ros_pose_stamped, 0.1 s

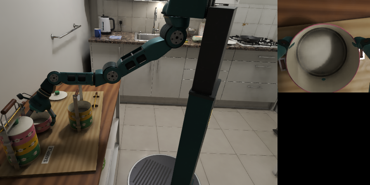R 582 435 61, 30 7 -95, -1 -100 -8, 116, tips 0 -68 154, 58 33 153, -57 33 153. Base. Camera -197 875 652, 40 -79 -48, -88 -47 5
pose: {position: {x: 0.5818, y: 0.4352, z: 0.0606}, orientation: {x: -0.987, y: 0.011, z: -0.153, w: 0.039}}
gripper: {position: 0.1165}
thumb: {thumb_x: 0.0000, thumb_y: -0.0678, thumb_z: 0.1535}
index: {index_x: 0.0576, index_y: 0.0332, index_z: 0.1532}
middle: {middle_x: -0.0566, middle_y: 0.0327, middle_z: 0.1529}
base: {forward: 0.0000, left: 0.0000, turn_left: 0.000}

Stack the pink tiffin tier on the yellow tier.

pose: {position: {x: 0.5812, y: 0.4344, z: 0.0878}, orientation: {x: -0.987, y: 0.011, z: -0.154, w: 0.040}}
gripper: {position: 0.1014}
thumb: {thumb_x: 0.0000, thumb_y: -0.0573, thumb_z: 0.1543}
index: {index_x: 0.0380, index_y: 0.0221, index_z: 0.1536}
middle: {middle_x: -0.0369, middle_y: 0.0210, middle_z: 0.1528}
